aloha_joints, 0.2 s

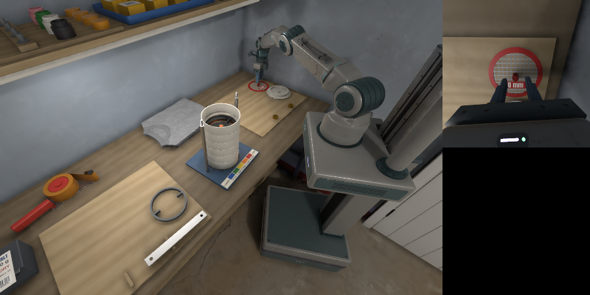R joints 53 76 -20 43 22 64 -43, 408 -609 58, 0 1 -100, -43 -90 -1, 38. Torso joints 596. Base. Camera 368 668 736, 17 -67 -73, -98 -21 -3
[0.932, 1.320, -0.347, 0.756, 0.378, 1.120, -0.754, 0.34, 0.596, 0.000, 0.000, 0.000]

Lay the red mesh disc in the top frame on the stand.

[0.932, 1.322, -0.346, 0.756, 0.379, 1.115, -0.753, 0.34, 0.596, 0.000, 0.000, 0.000]
